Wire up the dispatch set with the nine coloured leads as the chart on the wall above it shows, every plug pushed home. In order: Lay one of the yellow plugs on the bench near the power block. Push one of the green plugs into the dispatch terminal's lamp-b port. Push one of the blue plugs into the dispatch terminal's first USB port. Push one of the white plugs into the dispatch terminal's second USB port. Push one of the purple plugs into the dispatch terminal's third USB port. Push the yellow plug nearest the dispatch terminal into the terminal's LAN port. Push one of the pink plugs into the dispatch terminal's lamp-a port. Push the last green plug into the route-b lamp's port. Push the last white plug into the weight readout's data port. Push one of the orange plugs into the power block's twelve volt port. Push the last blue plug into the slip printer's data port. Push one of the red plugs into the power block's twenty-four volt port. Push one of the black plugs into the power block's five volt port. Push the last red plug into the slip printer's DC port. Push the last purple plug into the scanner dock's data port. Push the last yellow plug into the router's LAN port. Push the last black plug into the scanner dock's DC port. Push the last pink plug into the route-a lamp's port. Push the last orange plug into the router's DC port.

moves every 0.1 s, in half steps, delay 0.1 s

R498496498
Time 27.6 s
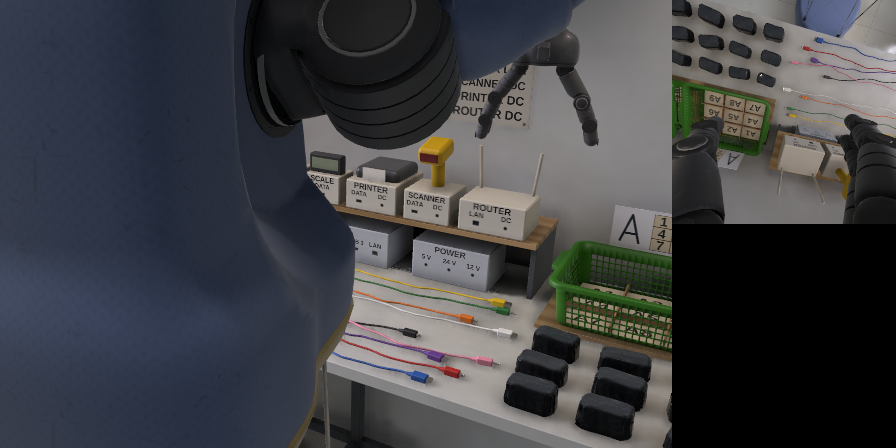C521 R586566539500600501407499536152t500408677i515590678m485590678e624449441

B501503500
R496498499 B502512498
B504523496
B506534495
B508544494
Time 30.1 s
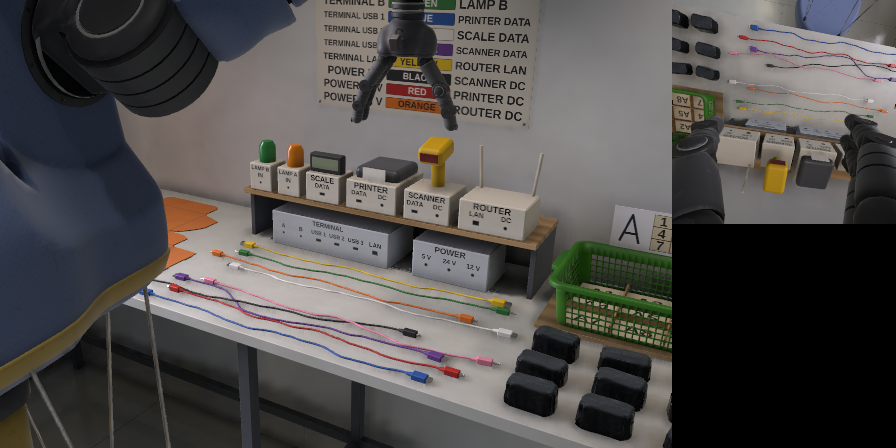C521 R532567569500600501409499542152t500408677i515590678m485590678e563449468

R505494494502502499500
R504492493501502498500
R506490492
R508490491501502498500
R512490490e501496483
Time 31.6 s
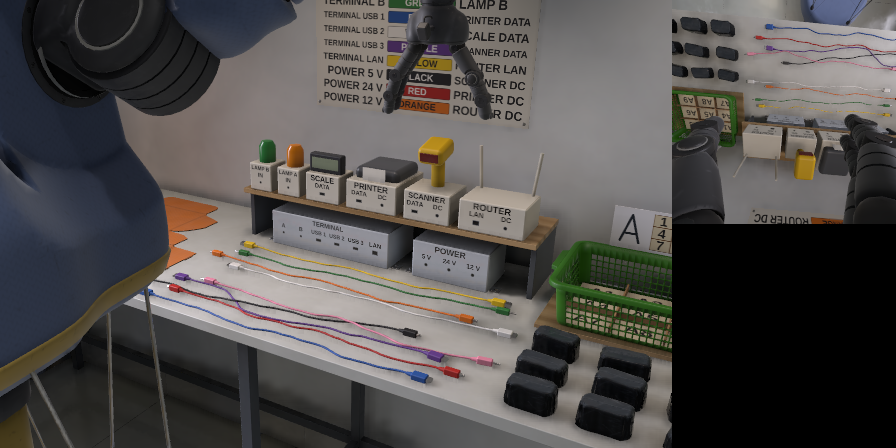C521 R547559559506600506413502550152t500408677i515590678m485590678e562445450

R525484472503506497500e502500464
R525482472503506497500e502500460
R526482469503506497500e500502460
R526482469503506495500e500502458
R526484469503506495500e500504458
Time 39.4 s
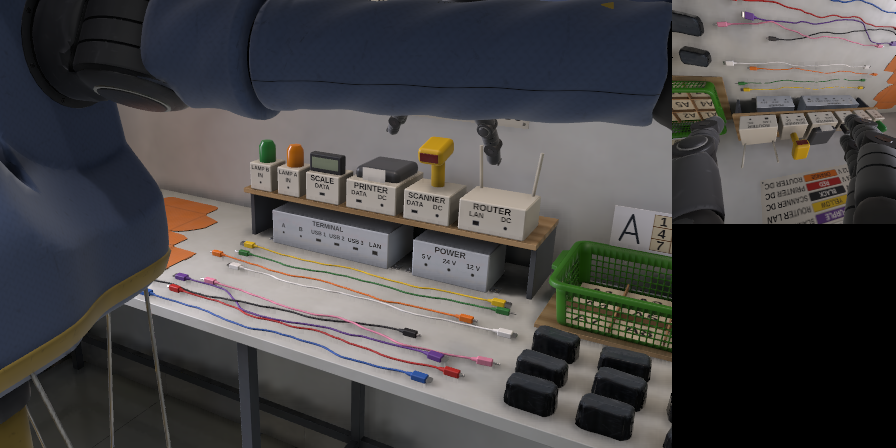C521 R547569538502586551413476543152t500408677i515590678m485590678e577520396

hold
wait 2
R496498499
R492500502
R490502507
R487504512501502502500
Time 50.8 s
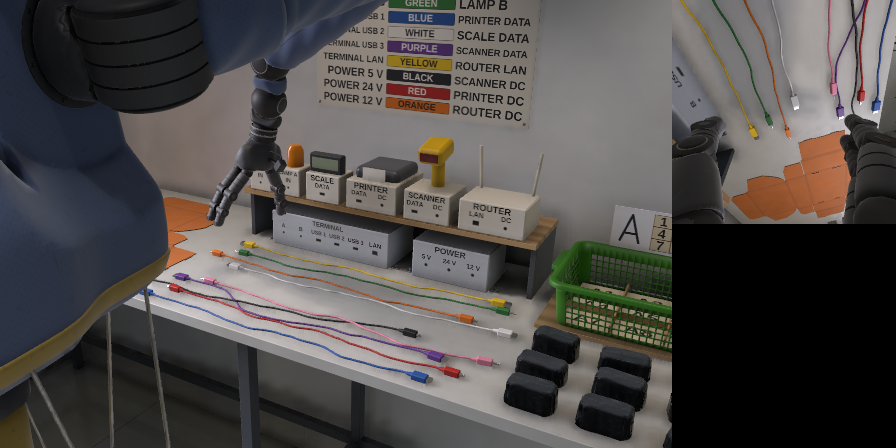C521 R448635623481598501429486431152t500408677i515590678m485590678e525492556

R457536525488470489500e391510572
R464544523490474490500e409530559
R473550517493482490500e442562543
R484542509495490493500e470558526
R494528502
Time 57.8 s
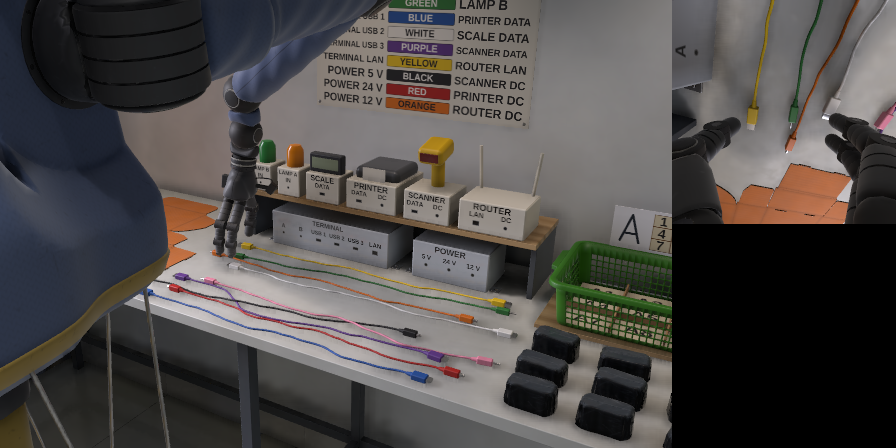C521 R441655636488599501472497404109t500434676i515566678m485566678e511507567

Rt500503500i500495500m500495500
Rt500495500
Rt500504500i500490500m500490500
Rt500502500i500499500m500499500
Rt500508500i500495500m500495500
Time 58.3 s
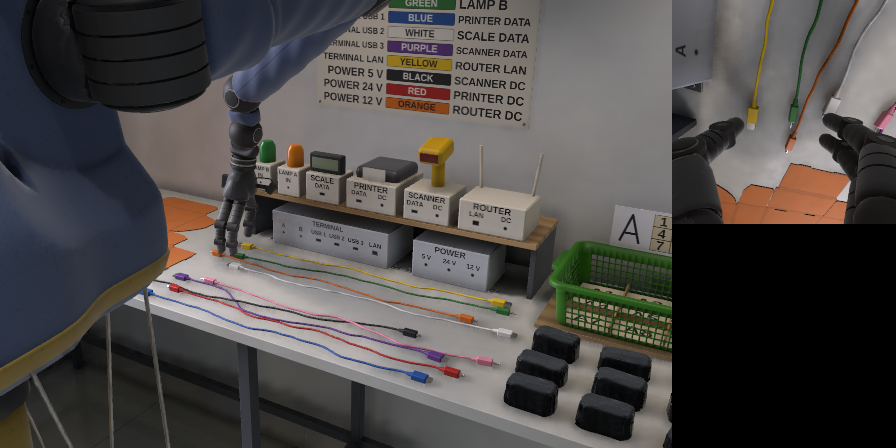C521 R441655636488599501472497404097t500437677i515557678m485557678e511507567

Rt500502500i500496500m500496500
Rt500509500i500488497m500488497
Rt500509500i500488495m500488495
Rt500510500i500493498m500493498
Rt500510493i500495496m500495496
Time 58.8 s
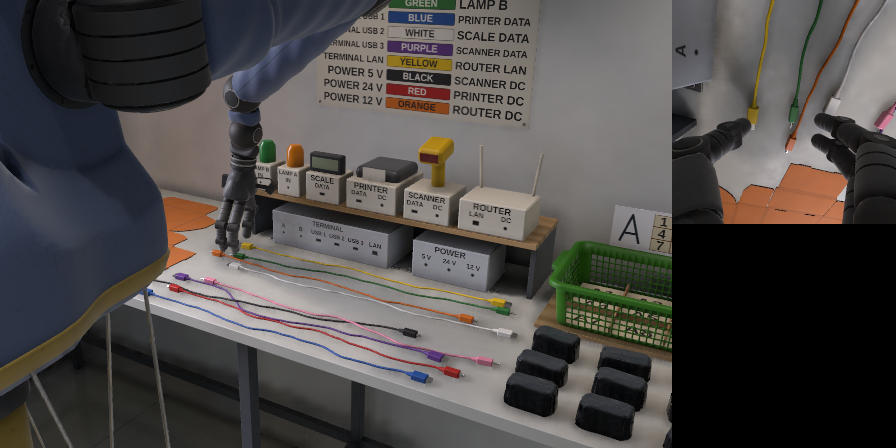C521 R441655636488599501472497404074t500448677i515545674m485545674e511507567

Rt500504499i500495497m500494497
Rt500502497i500498497m500498497
Rt500503499i500499500m500499500
Rt500510497i500496500m500496500
Rt500503494i500494489m500494489
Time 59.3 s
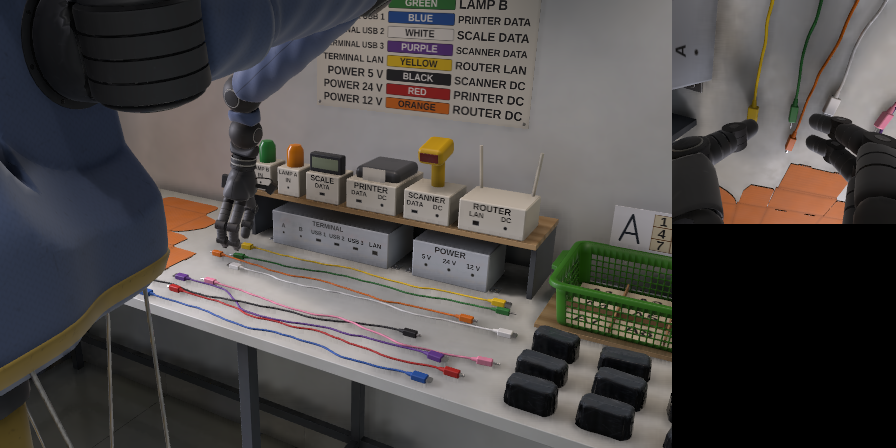C521 R441655636488599501472497404061t500457673i515541672m485540672e511507567

Rt500507489i500491488m500491488
Rt500507488i500492491m500493491
Ri500491497m500492497
Rt500504496i500494499
Rt500503499i500495500m500495500
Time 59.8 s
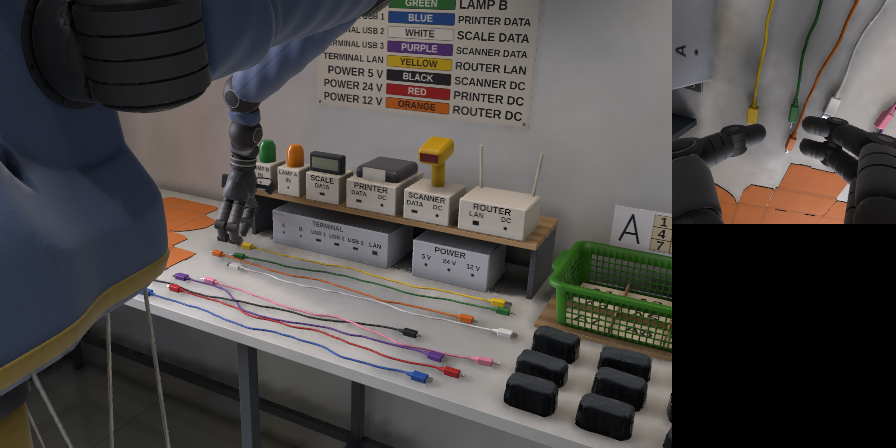C521 R441655636488599501472497404037t500468659i515527660m485528660e511507567

Rt500504500
Rt500504500
Rt500505500i500499500
R498500501t500507498i500497498m500497498
R506506513t500501500i500501500m500499500
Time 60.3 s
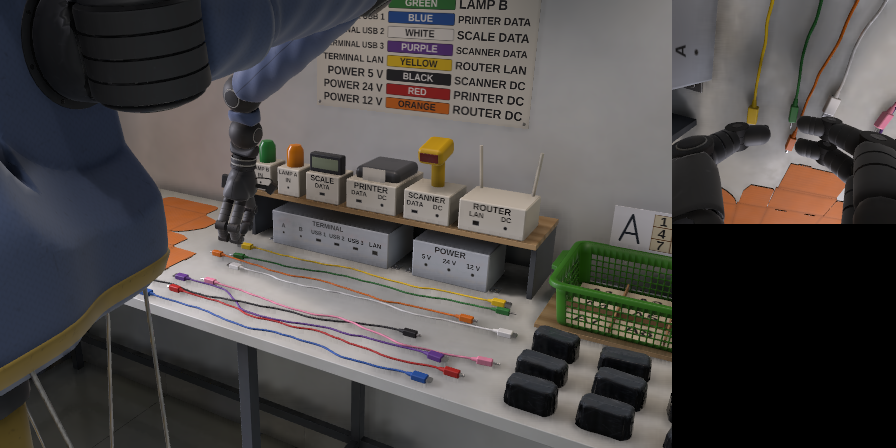C521 R441655636488599501472497404028t500474658i515524660m485524660e510507567

R514514524t500499501i500501500
R519518533m500501501
R520520535
R514516527
R509510516e500528503
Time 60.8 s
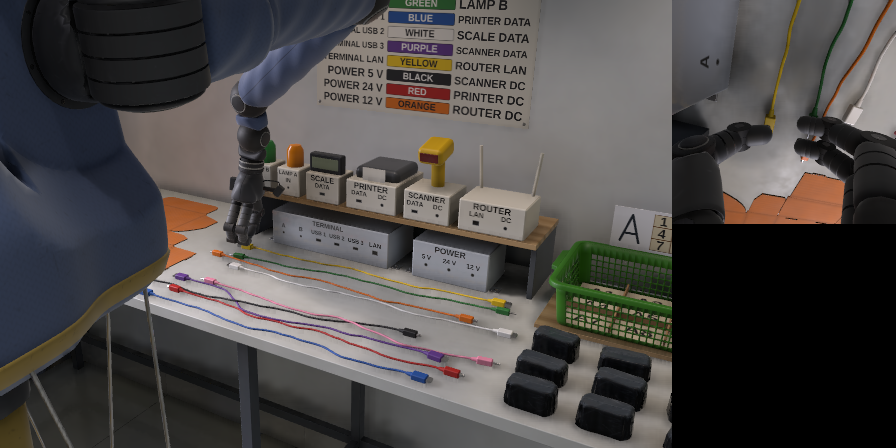C521 R446660643488599500472497404027t500475659i515524660m485524660e508512569

R504502509e503528500
R501500504e504524499
Re504520499
hold
R498496501
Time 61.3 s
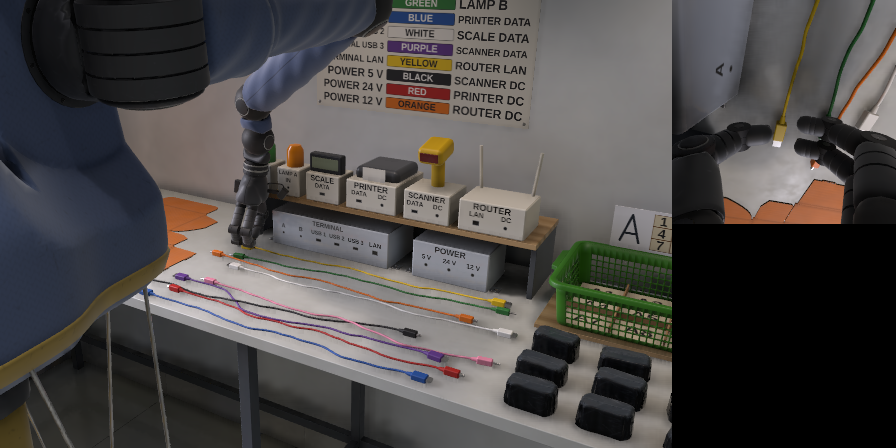C521 R447661645488599501472497404027t500475659i515524660m485524660e510516568

hold
hold
hold
R498508501500498500500
R501520504500496500500
R500524503
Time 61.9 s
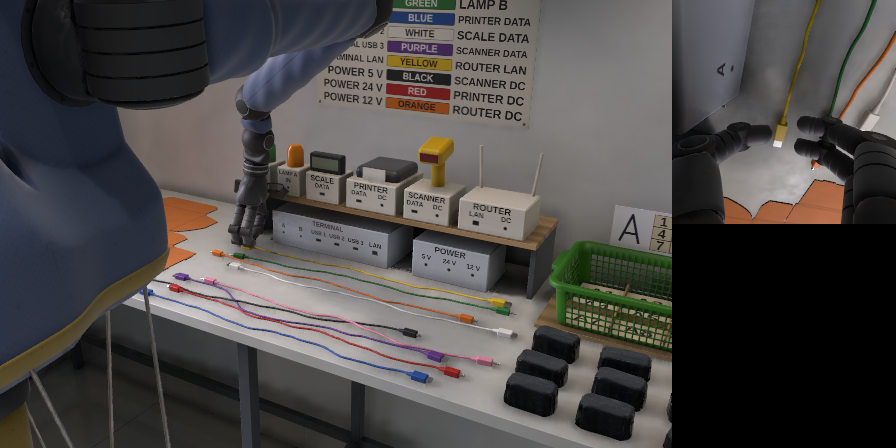C521 R447662646488599501473497404027t500475659i515524660m485524660e509518569

R497520500
R497512500
R499506498
R499506498i500500501
hold
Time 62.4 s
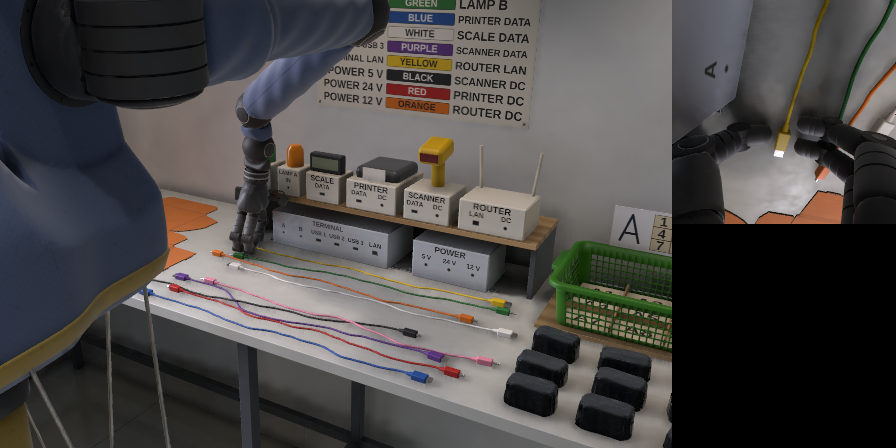C521 R447666646488599501473498404027t500475658i515524659m485524660e508520569

Ri500500502
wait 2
R500502500i500501503m500501500
R500500500t500504501i500497502m500496500
Rt500505500i500496501m500495500
hold
Rt500503500i500496501m500495500
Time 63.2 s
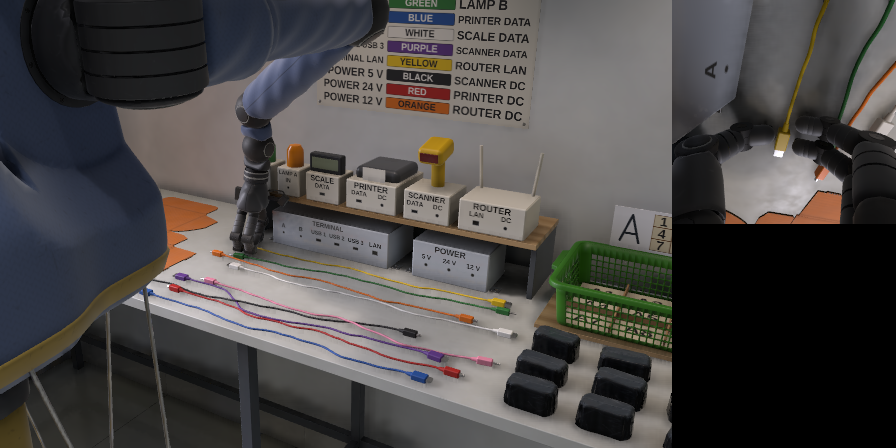C521 R447666646489599501473498404019t500479658i515521659m485520660e508520569

R500500500501500502500t500503500i500496501m500495500
Ri500496501m500495500
Rt500503500i500496501m500495500
Rt500504500i500496501m500495500
Rt500499500i500496501m500500499
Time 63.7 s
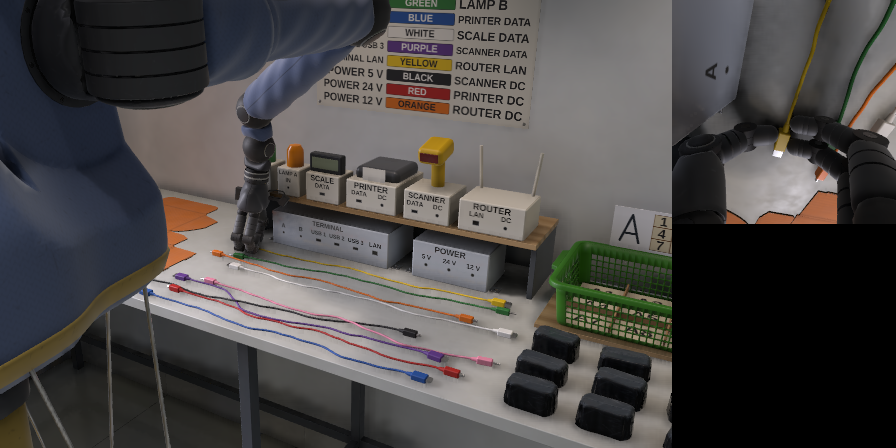C521 R447666646488599501473498404010t500482659i515515659m485514661e509520569

Ri500496501
Rt500502498i500499499m500497498
Rt500509496i500496498m500492497
Rt500513493i500493496m500488495
Rt500514493i500491496m500488495
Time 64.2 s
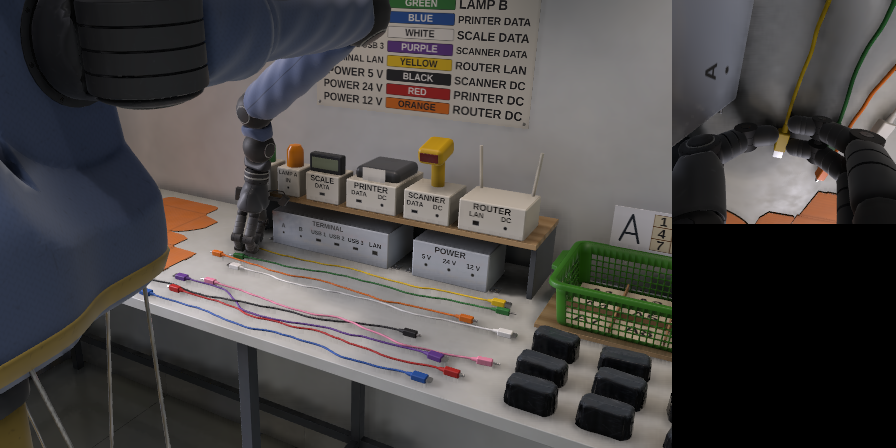C521 R447666646488599501473498404008t500483658i515513659m485513660e509520569

Rm500488494
hold
Rt500514492i500491496m500487494
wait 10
R495490496
R494480492498498501500
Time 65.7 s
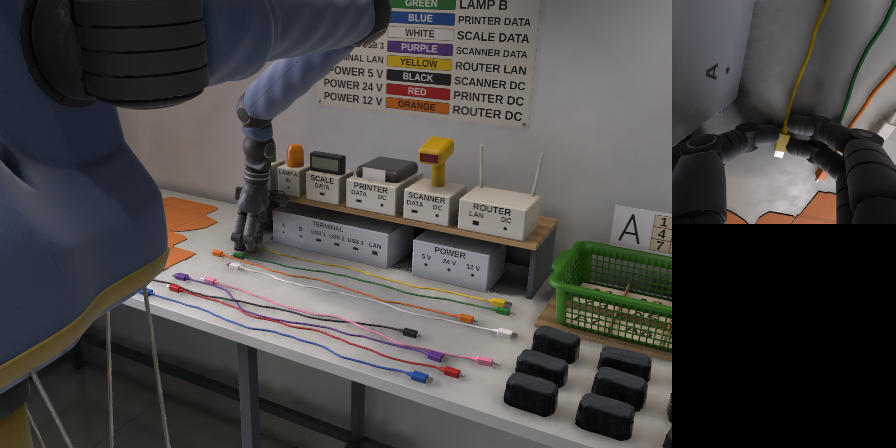C521 R447665646488599502473498404007t500483659i515512659m485513660e509519569

R490470485498490501500
R485468479500482500500
R486476480500474500500
R491486484500466500500
R492490486497462500500
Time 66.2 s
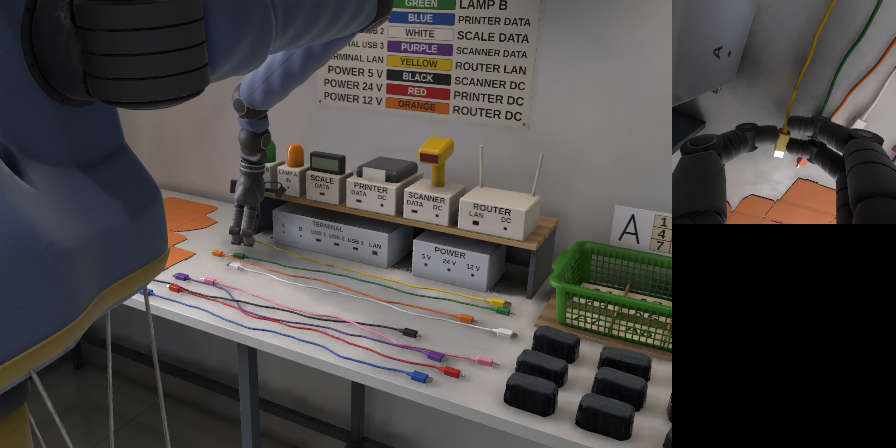C521 R445659642488599499493499400007t500483659i515512659m485513660e509513569

R492492486497462500500e487504506
R493492490500462500500e495506503
R495496489500462500500
R495496489500462500500e481496508
R492496489500464500500e495512503
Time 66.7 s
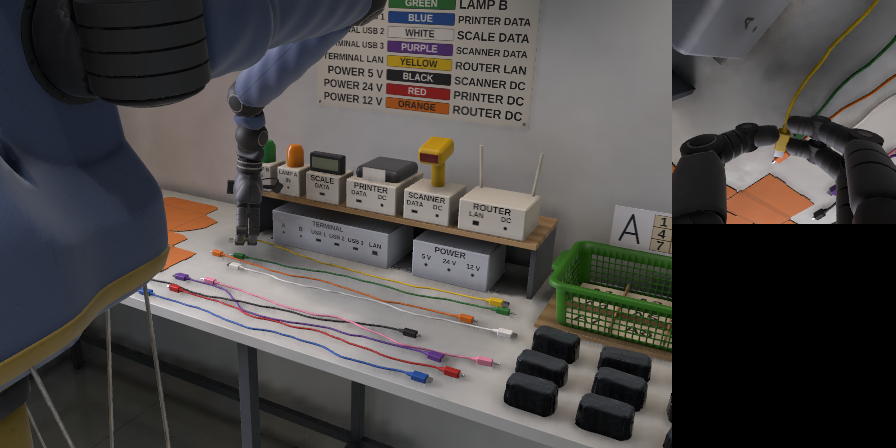C521 R444659638489599495528498404007t500483659i515512659m485513660e506510570

R493496490500464500500e489512505
R494496492499462498500e478498511
R493498490499462498500
R491494491500464500500e487500506
R492498489500462500500e495512503
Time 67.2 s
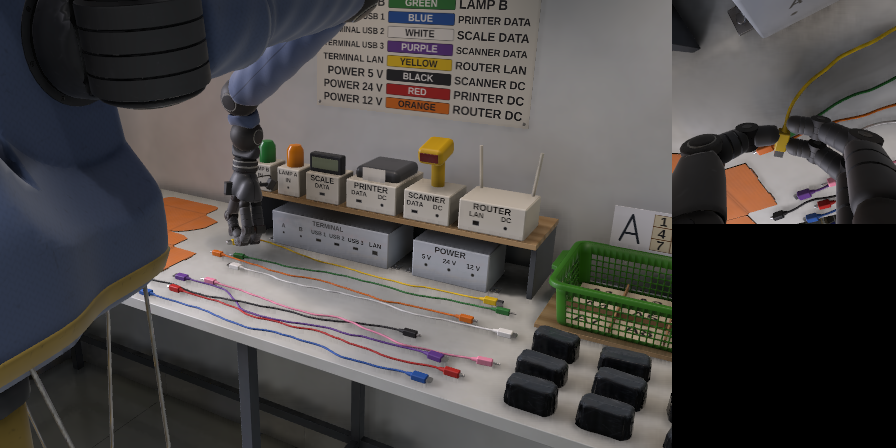C521 R442658636492599491559498420007t500483659i515512659m485513660e504510571

R495498489500462500500e489504505
R495496489499464498500e481494508
R495496489499464498500e487504506
R499498491500462500500e495514503
R503500490498462501500e491504504
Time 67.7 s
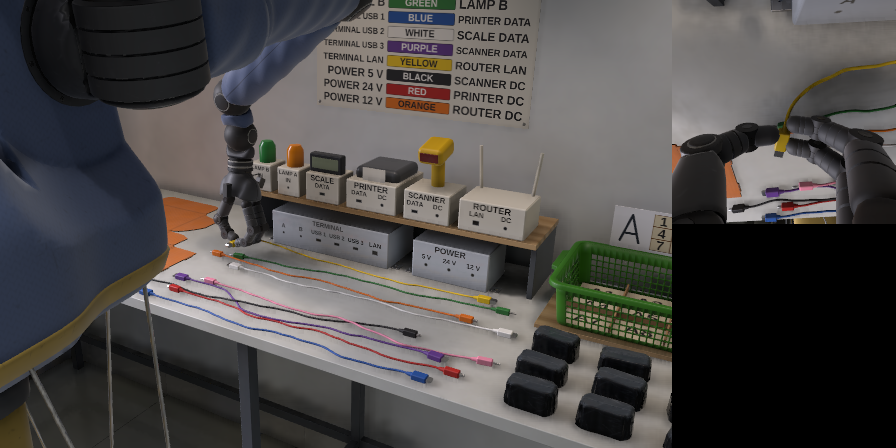C521 R442658633496599489584498445007t500483659i515512659m485513660e502510572

R506498491500462500500e491502504
R506498491499462498500e503512500
R508498490499464498500e497508502
R506500491500464500500e491498504
R505496494500462500500e492492503
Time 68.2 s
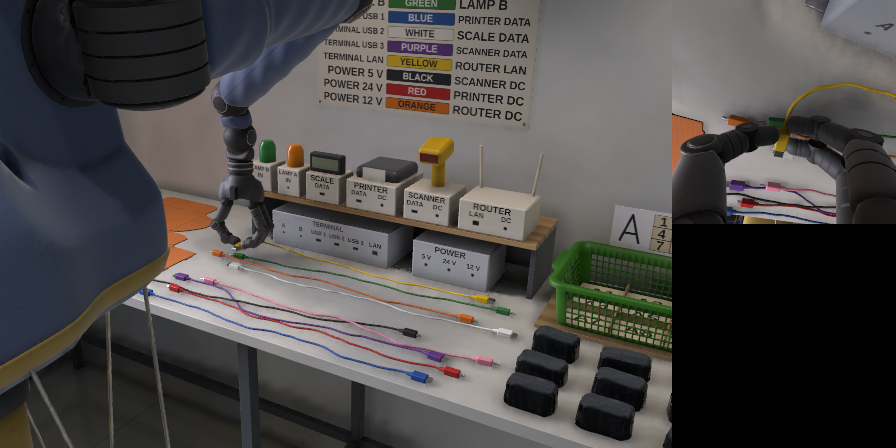C521 R444658631499599488597498478007t500483659i515512659m485513660e501509572

R506498491499466498500e503516500
R503498493499478498500e509520499
R500498497500492500500
R497498500
hold
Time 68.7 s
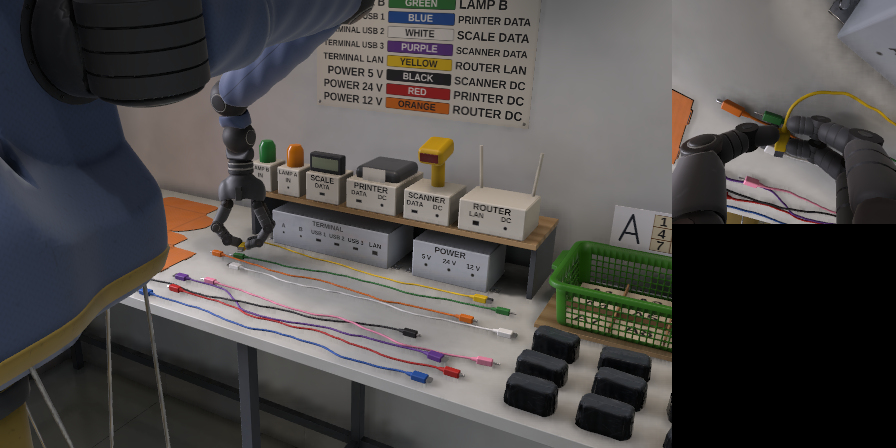C521 R446658630502599488600498495007t500483659i515512659m485513660e502510572

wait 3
R497496500
hold
hold
R497498500
hold
hold
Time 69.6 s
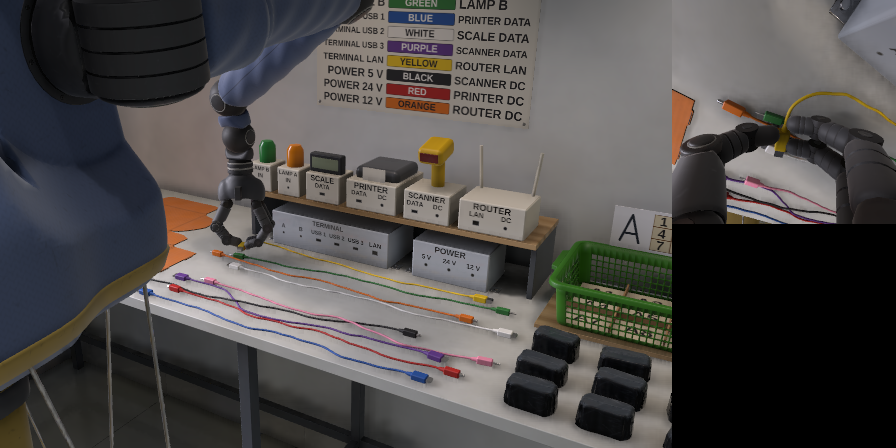C521 R445658630502599488600498494007t500483659i515512659m485513660e502510572

R502498496500484500500
R504498492500468500500
R506498491500462500500e500506500
R505498489500462500500e506514498
R508500490500462500500e500502500
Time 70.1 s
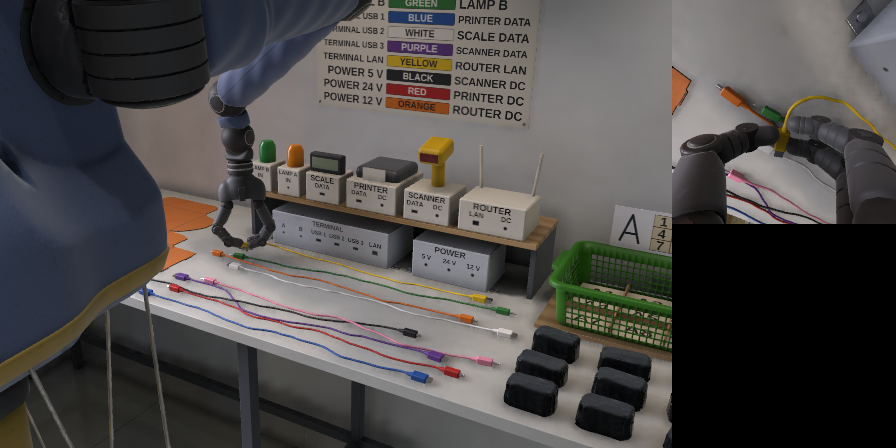C521 R447659628505599489598498520007t500483659i515512659m485513660e502510572

R507496493500464500500e492490503
R505498489500462500500
R505498489500462500500
R511498488499464498500
R523496484500466500500
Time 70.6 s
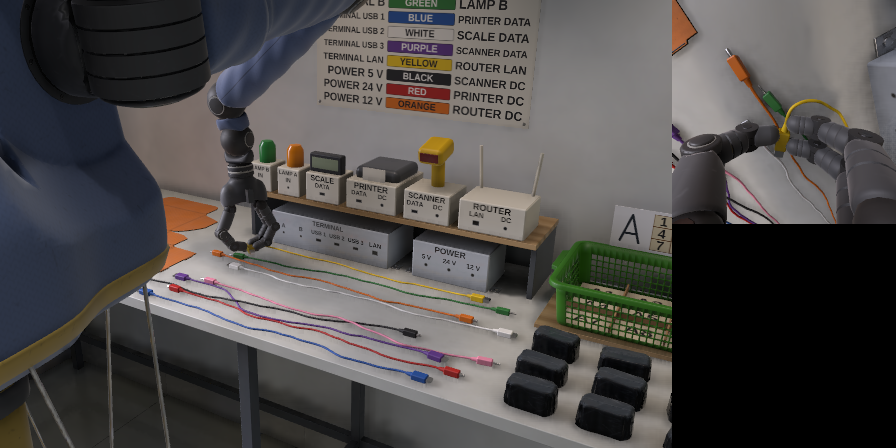C521 R450659626508599491585498553007t500483659i515512659m485513660e501505572

R550498467500482500500
R581500452500500500500
R597500444500510500500
R597500444500512500500
R597498444500512500500
